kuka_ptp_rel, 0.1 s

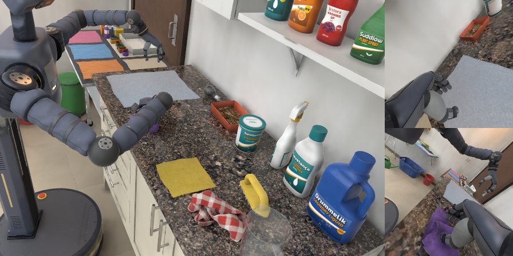R joints 67 31 -68 91 113 -70 -60, 471 -6 763, -8 23 -97, -33 91 25, 36, tips 15 21 124, 21 72 126, 4 73 125, -12 73 122, -27 75 109. L joints 93 81 -80 110 79 -68 26, 517 397 867, 0 0 -100, -100 8 0, 45, tips 15 -17 124, 21 -76 125, 4 -77 125, -13 -77 122, -28 -78 109. Torso joints 675. Base. Camera 434 -1147 1509, 18 81 -56, 98 -13 12

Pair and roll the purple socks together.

R: PTP_REL {A1 0.15, A2 0.26, A3 0.50, A4 0.16, A5 0.43, A6 -0.06, A7 0.58}
R: GRIP(45.7)
L: GRIP(44.4)
